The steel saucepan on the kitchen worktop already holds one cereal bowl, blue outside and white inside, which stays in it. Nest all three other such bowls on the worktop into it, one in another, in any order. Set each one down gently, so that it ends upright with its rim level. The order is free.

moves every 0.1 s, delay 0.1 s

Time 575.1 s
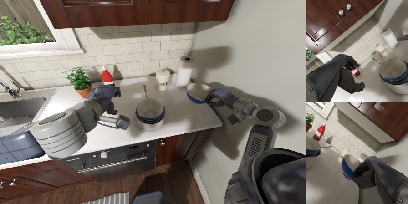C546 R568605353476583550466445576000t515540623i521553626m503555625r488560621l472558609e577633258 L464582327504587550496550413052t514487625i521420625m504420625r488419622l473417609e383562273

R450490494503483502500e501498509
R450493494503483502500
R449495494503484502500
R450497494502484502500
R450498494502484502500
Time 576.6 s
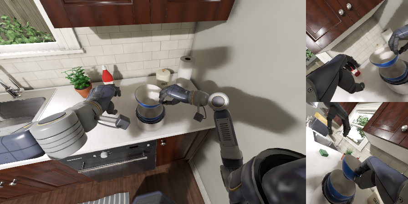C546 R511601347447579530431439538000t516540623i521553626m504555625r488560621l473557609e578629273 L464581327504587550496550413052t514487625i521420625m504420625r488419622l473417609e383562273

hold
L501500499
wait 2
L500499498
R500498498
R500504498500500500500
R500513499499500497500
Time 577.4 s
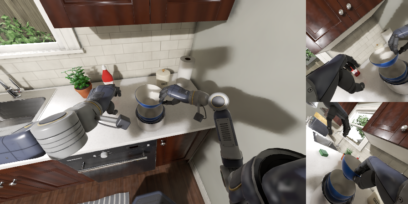C546 R511601347447579530431439538000t516540623i521553626m504555625r488560621l473557609e578629273 L464581327504587550496550413052t514487625i521420625m504420625r488419622l473417609e383562273

R499521499497500494500
R499526499496500493500
R499525499497500494500
R500519499
R500513499
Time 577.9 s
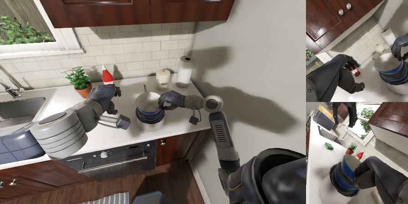C546 R511613347455586525425449541000t516540623i521553626m504555625r488560621l473557609e576631270 L464581327504587550496550413052t514487625i521420625m504420625r488419622l473417609e383562273

R501508499
R500504498
hold
hold
hold
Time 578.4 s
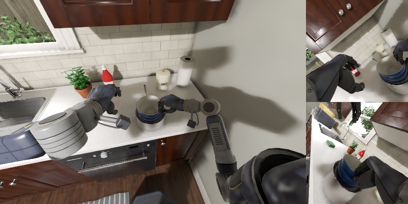C546 R511618347456586525425449542000t516540623i521553626m504555625r488560621l473557609e573633267 L464581327504587550496550413052t514487625i521420625m504420625r488419622l473417609e383562273

R500500499500500500500t501518492i499487494m500495497r500499500
Rt500501500i500499500m500499500r500499500
Rt500498500i500501500m500501500r500502500l500502500
Rt500497500i500503500m500503500r500503500l500503500
R501498499t500497500i500504500m500504500r500505500l500505500
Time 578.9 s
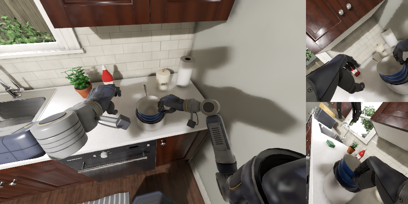C546 R511618347456586525424449542002t516538623i521554626m504556626r488561621l473558609e573633267 L464581327504587550496550413052t514487625i521420625m504420625r488419622l473417609e383562273

R501496499t500492500i500513500m500508500r500508500l500508500
R500494499t500485501i500517500m500514500r500511500l499514501e507496504
R500492498t500478501i500521500m500515500r500517501l500517501
R501490498t500483501m500515500l500514500
R500487499i500508499m500511500r500508500l500510500
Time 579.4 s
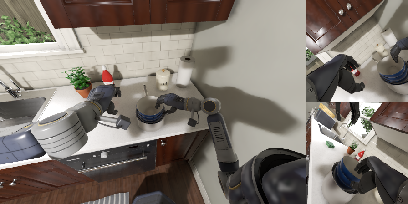C546 R511615347456586525425449542039t515519624i521575626m504572625r488578622l473576610e575632269 L464582327504587550496550413052t514487625i521420625m504420625r488419622l473417609e383562273

R500482499r500501499
R500479499r500498499
R503477498
R506475497r500499500
R516476494
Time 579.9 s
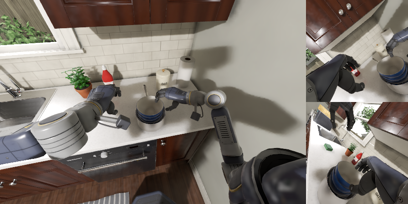C546 R512606347456586525424449542052t515513625i521580625m504581625r488581621l472583610e580628275 L464582327504587550496550413052t514487625i521420625m504420625r488419622l473417609e383562273

R525480490500500499500
R529487489
R528495490
R522499492
R514501494e505500492
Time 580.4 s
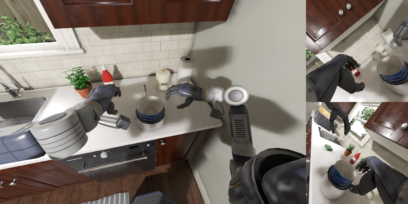C546 R525597343457586525424450542052t515513625i521580625m504581625r488581621l472583610e585625275 L464582327504587550496550413052t514487625i521420625m504420625r488419622l473417609e383562273

R506501497
hold
hold
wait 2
R501500499
hold
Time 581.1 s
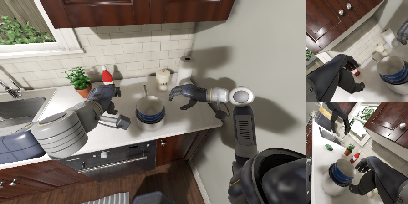C546 R528598342457587525424450542052t515513625i521580625m504581625r488581621l472583610e587625273 L464582327504587550496550413052t514487625i521420625m504420625r488419622l473417609e383562273

hold
hold
hold
hold
hold
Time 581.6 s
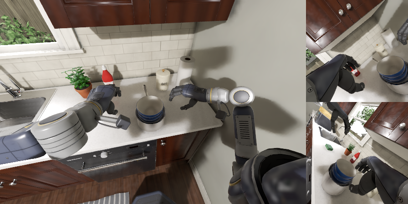C546 R528598342457587525424450542052t515513625i521580625m504581625r488581621l472583610e587625273 L464582327504587550496550413052t514487625i521420625m504420625r488419622l473417609e383562273

hold
hold
hold
hold
hold
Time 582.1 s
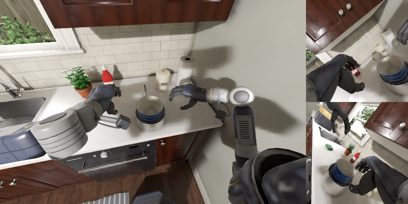C546 R528598342457587525424450542052t515513625i521580625m504581625r488581621l472583610e587625273 L464582327504587550496550413052t514487625i521420625m504420625r488419622l473417609e383562273

done
